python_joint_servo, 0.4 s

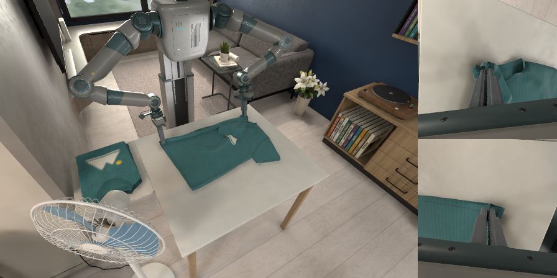R joints 41 61 -100 132 -163 70 -1, 352 -295 40, 28 0 -96, -96 0 -28, 5. L joints 59 60 -122 132 15 -65 -148, 356 305 41, 29 0 -96, 88 39 27, 3. Torso joints 826. Base. Camera 1283 -526 968, -62 37 -70, 48 87 3
right.servo_j([0.723, 1.070, -1.743, 2.309, -2.843, 1.227, -0.017])
right.gripper.move(0.005)
left.servo_j([1.034, 1.041, -2.128, 2.302, 0.258, -1.136, -2.576])
left.gripper.move(0.003)
torso.move(0.826)
base.move(0.000, 0.000, 0.000)

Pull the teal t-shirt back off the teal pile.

right.servo_j([0.696, 1.070, -1.753, 2.305, -2.852, 1.218, -0.009])
right.gripper.move(0.000)
left.servo_j([1.024, 1.029, -2.162, 2.298, 0.245, -1.136, -2.570])
left.gripper.move(0.002)
torso.move(0.827)
base.move(0.000, 0.000, 0.001)
